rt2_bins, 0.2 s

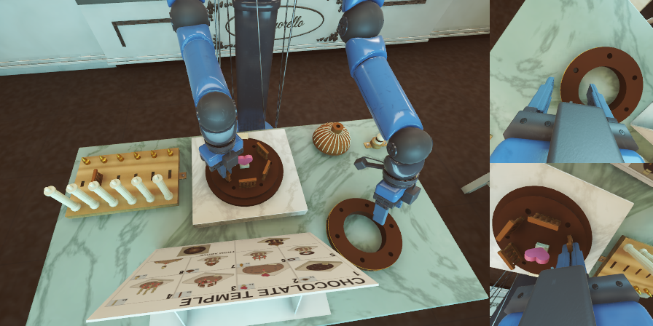R 527 -71 85, 0 0 -100, 64 -77 0, 7. L 605 371 38, 26 22 -94, 64 -77 0, 66. Base. Camera 846 -6 635, -53 -2 -85, -4 100 1

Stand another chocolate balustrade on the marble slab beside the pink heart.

0 128 128 121 127 129 128 239 128 128 128 128 128 128 76 128 128 128
